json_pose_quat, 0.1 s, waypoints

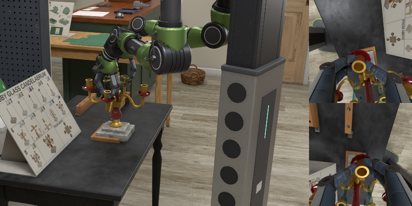R 522 -149 958, -3 4 -100, -82 -57 0, 15, tips 0 -16 144, 12 13 145, -12 19 146. L 435 68 958, 2 -3 -100, 100 4 1, 15, tips 0 16 144, 12 -18 146, -12 -16 146. Base. Camera -649 1371 1491, 52 -79 -32, -83 -56 3
{"right": {"position": [0.522, -0.149, 0.958], "rotation": [0.011, -0.885, 0.466, 0.024], "gripper": 0.015, "thumb": [0.000, -0.016, 0.144], "index": [0.012, 0.013, 0.145], "middle": [-0.012, 0.019, 0.146]}, "left": {"position": [0.435, 0.068, 0.958], "rotation": [0.018, 0.693, 0.720, -0.007], "gripper": 0.015, "thumb": [0.000, 0.016, 0.144], "index": [0.012, -0.018, 0.146], "middle": [-0.012, -0.016, 0.146]}, "base": [0.000, 0.000, 0.000]}

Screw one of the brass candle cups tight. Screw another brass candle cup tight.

{"right": {"position": [0.524, -0.147, 0.958], "rotation": [0.015, -0.836, 0.548, 0.022], "gripper": 0.001, "thumb": [0.000, 0.005, 0.134], "index": [0.012, 0.000, 0.140], "middle": [-0.012, -0.003, 0.138]}, "left": {"position": [0.435, 0.069, 0.958], "rotation": [0.022, 0.760, 0.650, 0.000], "gripper": 0.001, "thumb": [0.000, -0.005, 0.135], "index": [0.012, 0.001, 0.139], "middle": [-0.012, 0.000, 0.139]}}
